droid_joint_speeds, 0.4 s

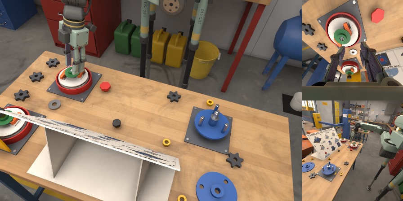R joints 98 106 -78 112 -82 86 -132, 613 -311 127, 20 -15 -97, 53 85 -3, 43. Torso joints 618. Camera 1168 23 680, -63 -6 -78, -15 99 5

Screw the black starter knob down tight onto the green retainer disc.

[0.02, -0.04, -0.05, 0.77, -1.12, -0.58, 0.75, 0.64, 0.000]
